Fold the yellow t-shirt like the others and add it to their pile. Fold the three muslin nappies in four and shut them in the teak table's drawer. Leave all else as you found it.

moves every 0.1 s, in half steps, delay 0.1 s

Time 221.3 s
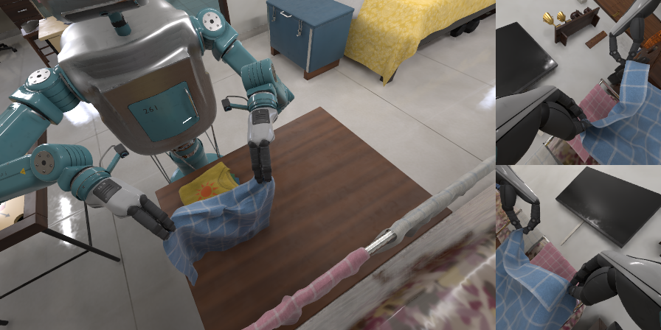C554 R450602285547583470570444455000t516542623i522555624m505554624e338590306 L496605313503583444496556583000t516457622i522444625m505445624e509630408

hold
hold
hold
hold
hold
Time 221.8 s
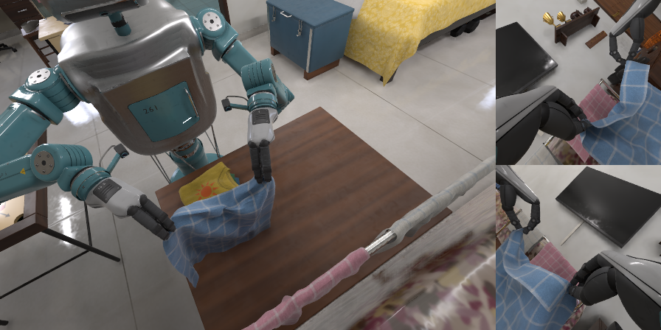C554 R450602285547583470570444455000t516542623i522555624m505554624e338590306 L496605313503583444496556583000t516457622i522444625m505445624e509630408

hold
hold
hold
hold
hold
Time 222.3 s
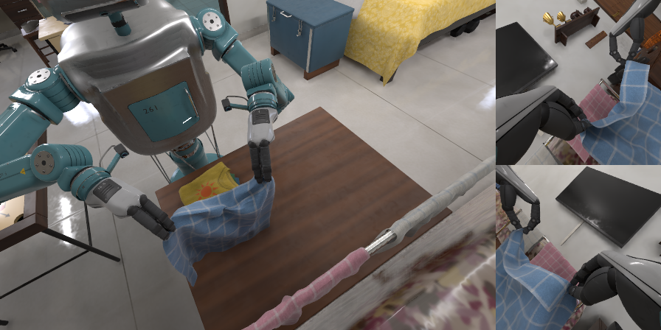C554 R450602285547583470570444455000t516542623i522555624m505554624e338590306 L496604313503583444496556583000t516457622i522444625m505445624e509630408

hold
B500501500
B500506500
B500515500
B500526500
B500536501
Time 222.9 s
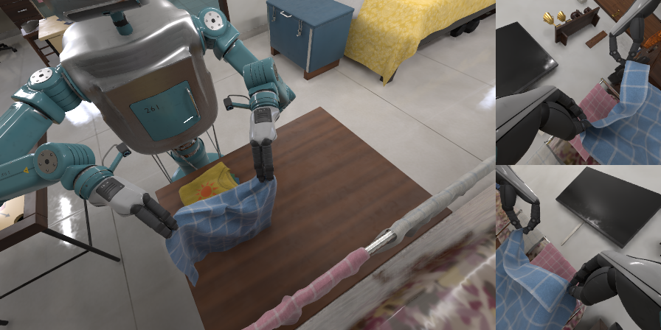C554 R452602286547583470569444455000t516542623i522555624m505554624e341590307 L498604315503583444496556583000t516457622i522444625m505445624e512630410

B500545501
B500552501
B500558500
B500562501
B500565501
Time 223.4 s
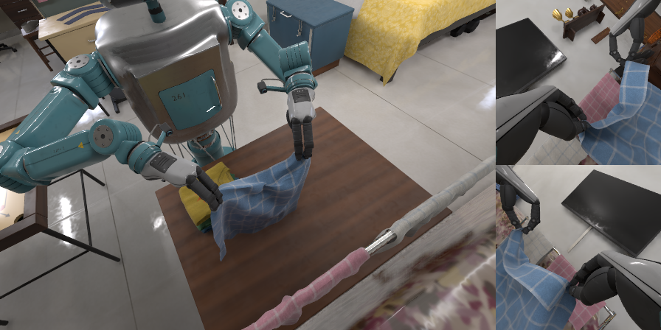C554 R475602300547583470570444455000t516542623i522555624m505554624e363590320 L521604328503583444496556583000t516457622i522444625m505445624e534630423

B500566501
B500566501
B500564501
B500560500
B500555500
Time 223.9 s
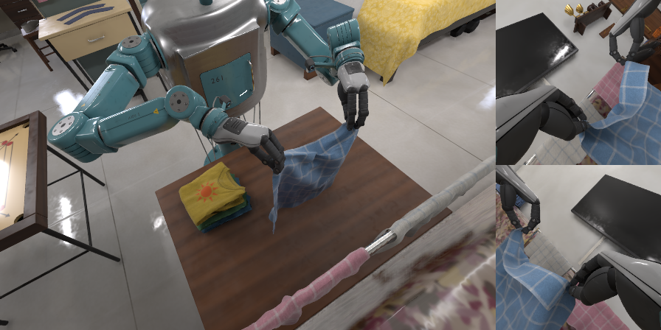C554 R506602319547583470570444456000t516542623i522555624m505554624e394590339 L552604348503583444496556582000t516457622i522444625m505445624e565630443

B500549501
B500541501
B500532500
B500522500
B500512500
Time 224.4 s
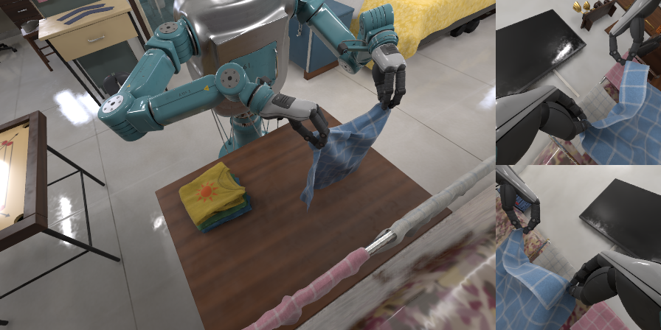C554 R528602333547583470570444456000t516542623i522555624m505554624e416590352 L574605361503583444496556582000t516457622i522444625m505445624e586630456

R498500499
hold
hold
hold
hold
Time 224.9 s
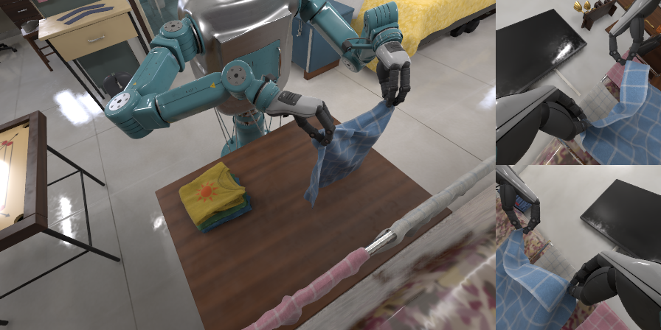C554 R530602334547583470570444456000t516542623i522555624m505554624e419590354 L576605362503583444496556583000t516457622i522444625m505445624e589630458

hold
hold
hold
hold
hold
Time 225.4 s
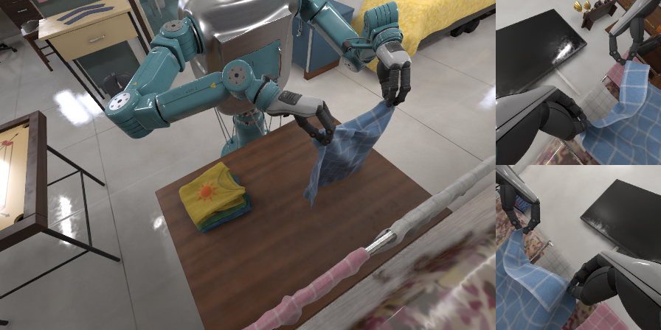C554 R531602334547583470570444456000t516542623i522555624m505554624e419590354 L576604363503583444496556582000t516457622i522444625m505445624e589630458

hold
hold
hold
hold
hold
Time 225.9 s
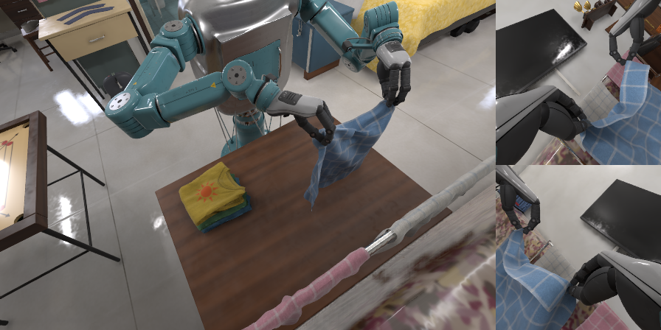C554 R531602334547583470570444456000t516542623i522555624m505554624e419590354 L576604363503583444496556582000t516457622i522444625m505445624e589630458

hold
hold
hold
hold
hold
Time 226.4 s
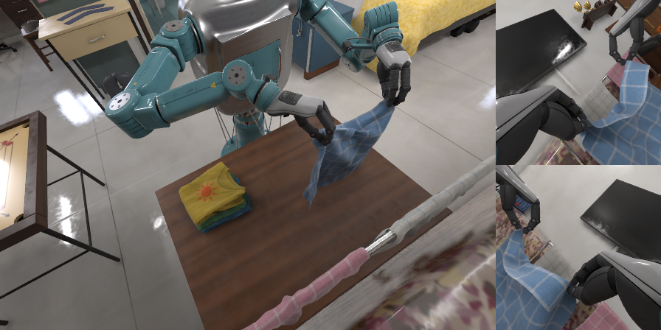C554 R531602334547583470570444456000t516542623i522555624m505554624e419590354 L576605363503583444496556582000t516457622i522444625m505445624e589630458

hold
hold
hold
hold
hold
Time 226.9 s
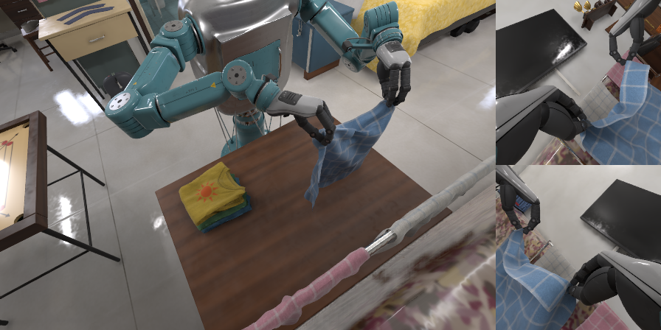C554 R531602334547583470570444456000t516542623i522555624m505554624e419590354 L576604363503583444496556582000t516457622i522444625m505445624e589630458

B498500500
B488500500
B472500500
B459500500
B454500500
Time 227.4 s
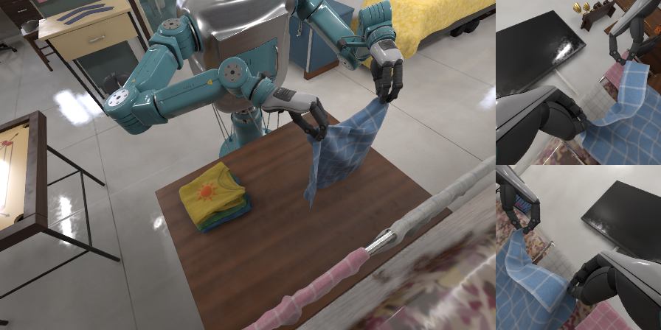C554 R527602341547583470570444456000t516542623i522555624m505554624e416590359 L573605369503583444496556583000t516457622i522444625m505445624e586630463

B460500500
B474500500
hold
hold
hold
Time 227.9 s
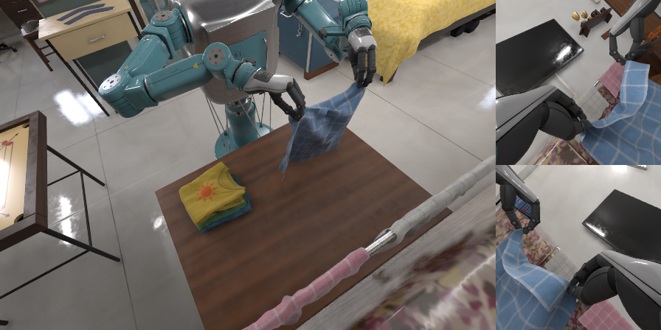C554 R518602354547583470570444456000t516542623i522555624m505554624e407590374 L564604382503582444496557582000t516457622i522444625m505445624e577630478

hold
hold
hold
hold
hold
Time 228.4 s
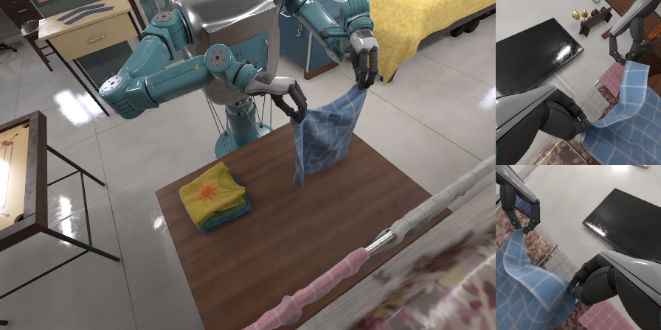C554 R519602353547583470570444456000t516542623i522555624m505554624e407590373 L565605381503583444496556582000t516457622i522444625m505445624e577630477

hold
hold
hold
hold
hold
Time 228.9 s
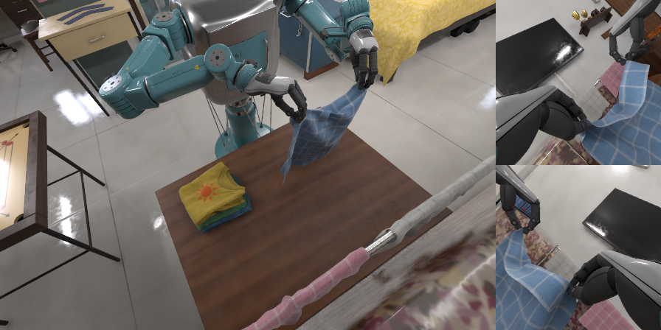C554 R519602353547583470570444456000t516542623i522555624m505554624e407590373 L565605382503583444496556582000t516457622i522444625m505445624e577630477

hold
hold
hold
R493500507502500501500 L497498508
R484498513501500503500 L493496517503498499500
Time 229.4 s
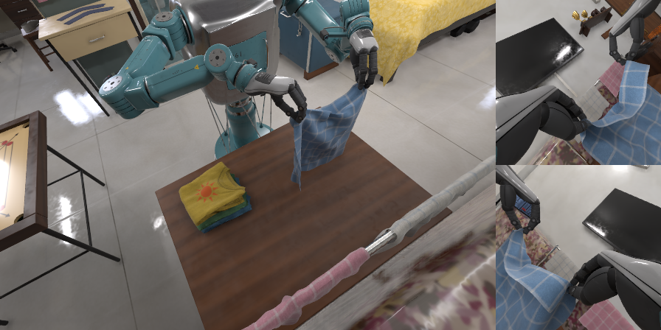C554 R519602353547583470570444456000t516542623i522555624m505554624e407590373 L565604382503583444496556582000t516457622i522444625m505445624e577630477

R478496519502500504500 L487492525504498501500
R474496521504500505500 L485490529507498500500
R471496524504500505500 L485490533507496500500
R470496526503502507500 L483490535507496500500
R470496526503502507500 L483490532506498502500
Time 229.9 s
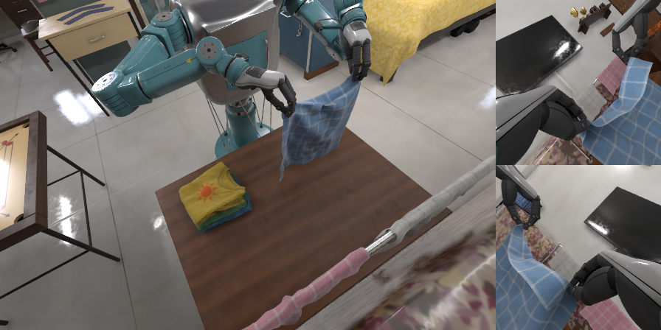C554 R512601359544585472572448454000t516542623i522555624m505554624e402589374 L561603389505585448493552585000t516457622i522444625m505445624e578629477

R471498524504500505500 L485492529506498502500
R475498519504500505500 L487494525506498502500
R481498516 L490494522504498501500
R489498509
L499498504503500499500
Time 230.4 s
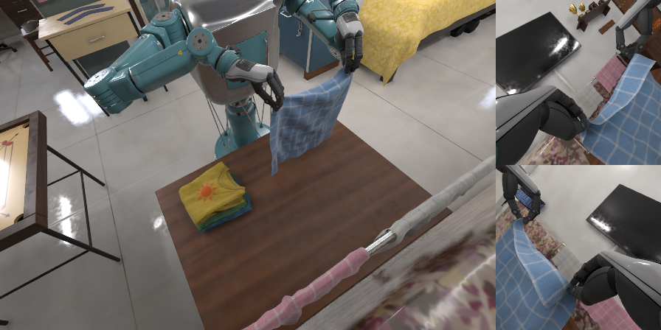C554 R506601364541587473574452453000t516542623i522555624m505554624e398587376 L558601396505587452492549587000t516457622i522444625m505445624e579628477

hold
hold
hold
hold
hold
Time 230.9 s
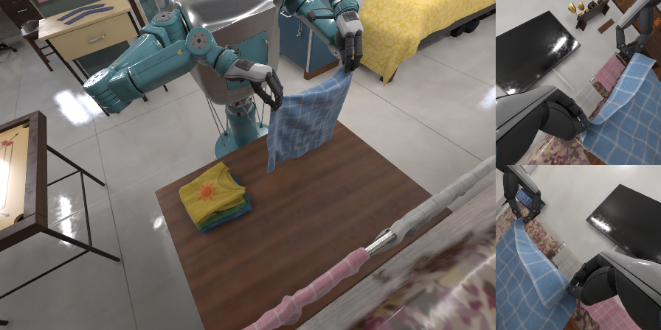C554 R506601365540588474574452453000t516542623i522555624m505554624e397587376 L558601397505588453492548587000t516457622i522444625m505445624e580627477

L498500499
hold
hold
hold
hold
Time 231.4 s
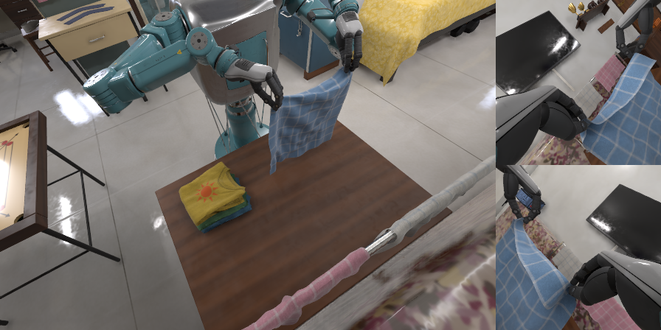C554 R506601365540588474574452453000t516542623i522555624m505554624e397587376 L558601396505588453492548588000t516457622i522444625m505445624e580627476

hold
hold
hold
hold
hold
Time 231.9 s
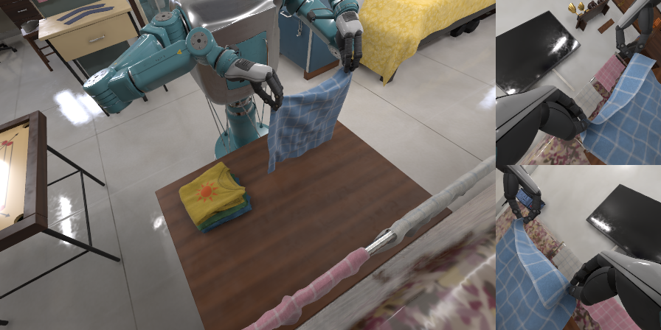C554 R506601365540588474574452453000t516542623i522555624m505554624e397587376 L558601396505588453492548587000t516457622i522444625m505445624e580627476

hold
hold
hold
R499508502502500501500 L499500502
R499516504 L498502503502500501500
R498520506501500503500 L498502503
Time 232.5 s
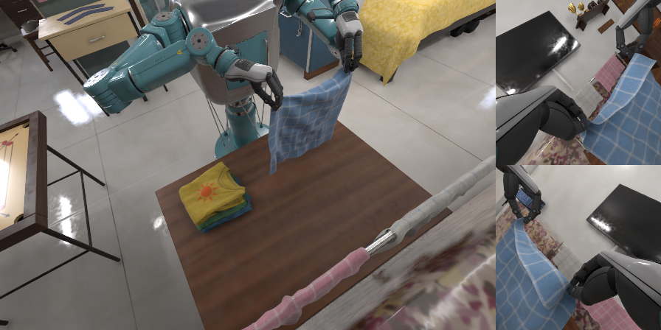C554 R506601365540588474574452452000t516542623i522555624m505554624e397587376 L558600397505588453492548587000t516457622i522444625m505445624e580627476

R498522506501500503500 L498502503503500499500
R499524504502500504500 L497504505504500501500
R499526504 L495506504
R499528502e496504502 L498508503503500499500
R499528502502500501500 L499510502503500499500
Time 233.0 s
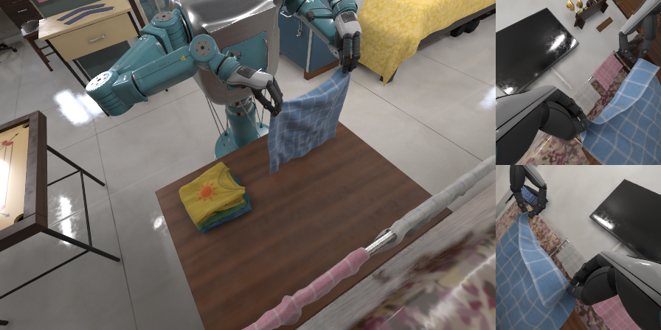C554 R505607366538589475575455452000t516542623i522555624m505554624e397589376 L557602398504589455491545589000t516457622i522444625m505445624e580627476

R499528502502500504500 L500510500
R502530501 L500512500502500501500
R502528497 L502514497
R505526493 L505516493
R511526481 L512522482
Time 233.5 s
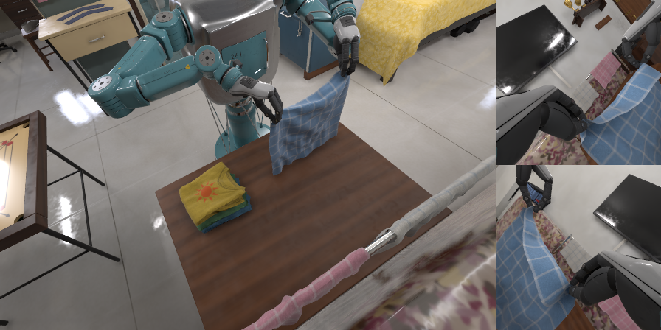C554 R505615366536590476576456451000t516542623i522555624m505554624e397591376 L557605398504590457491544590000t516457622i522444625m505445624e579628478

R519526472 L519526472
R521528466 L524530465
R522528464 L522530464
R521530466502500501500 L521532466503500499500
R521534466 L520534468
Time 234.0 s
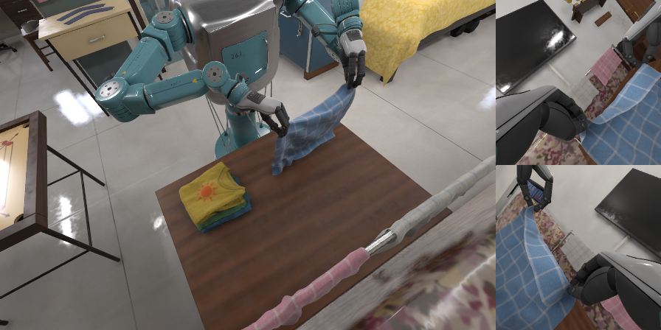C554 R510622359536590476576457451000t516542623i522555624m505554624e401595375 L562611391504590457491544590000t516457622i522444625m505445624e578631479

R523536467502500504500 L521534466504500501500
R523536467504500505500 L521536466506500502500
R523536467504500505500e529502493 L521536466507500500500
R521536466503500507500 L521536466507500500500
R521534466504500508500 L521536466509498501500
